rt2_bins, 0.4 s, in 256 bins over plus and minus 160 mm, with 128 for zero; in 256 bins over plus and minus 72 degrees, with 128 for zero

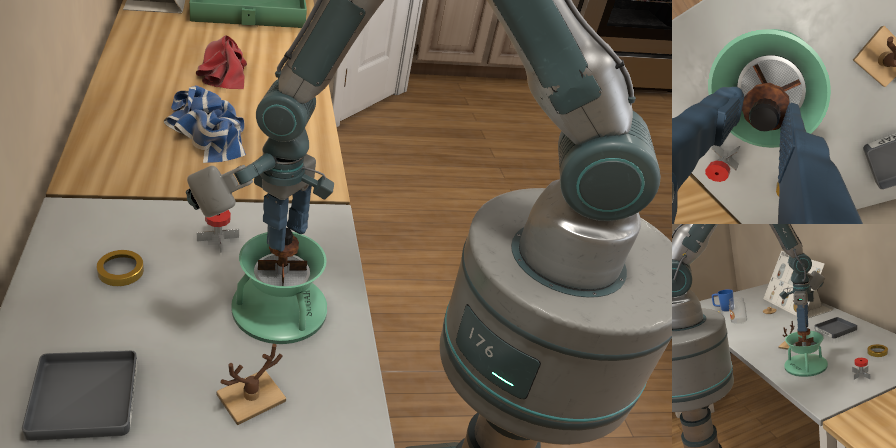R 309 -363 176, 0 0 -100, 97 24 0, 40. Base. Camera 870 352 920, -55 -57 -61, -77 63 10

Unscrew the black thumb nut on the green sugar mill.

0 124 116 128 129 128 40 141 128 128 128
